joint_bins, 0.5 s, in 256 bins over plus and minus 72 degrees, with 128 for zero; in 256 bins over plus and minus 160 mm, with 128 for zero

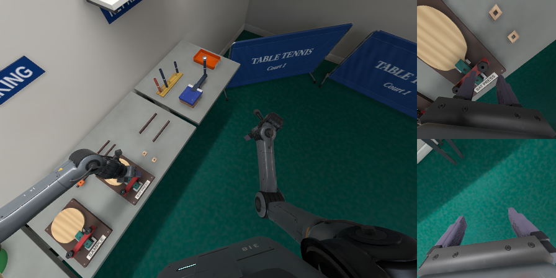R joints 8 -3 16 94 33 -94 109, 473 -355 95, 17 9 -98, 37 -93 -2, 94. L joints 63 61 -92 103 -67 -18 -61, 397 345 113, 0 0 -100, -17 -99 0, 46. Torso joints 577. Base. Camera 214 -14 864, 35 -9 -93, -24 -97 0

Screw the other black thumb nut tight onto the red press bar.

128 128 128 128 128 128 128 255 137 132 128 151 116 128 148 189 127 128 128 128
